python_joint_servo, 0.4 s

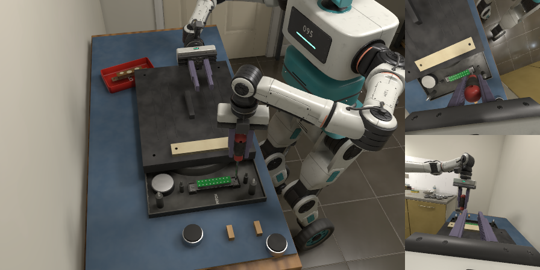R joints 64 58 -74 110 -19 24 -87, 489 -30 225, 27 96 -6, 96 -27 0, 32. L joints 103 40 -90 91 -81 98 -69, 496 212 168, 0 1 -100, -87 49 0, 32. Torso joints 365. Base. Camera 901 807 1020, -30 -61 -74, -90 43 1
right.servo_j([1.113, 1.021, -1.293, 1.923, -0.335, 0.425, -1.512])
right.gripper.move(0.032)
left.servo_j([1.791, 0.707, -1.577, 1.583, -1.406, 1.712, -1.200])
left.gripper.move(0.032)
torso.move(0.365)
base.move(0.000, 0.000, 0.000)

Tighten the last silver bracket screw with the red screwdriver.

right.servo_j([1.114, 1.021, -1.293, 1.924, -0.336, 0.425, -1.511])
left.servo_j([1.835, 0.701, -1.638, 1.572, -1.371, 1.678, -0.245])
left.gripper.move(0.018)
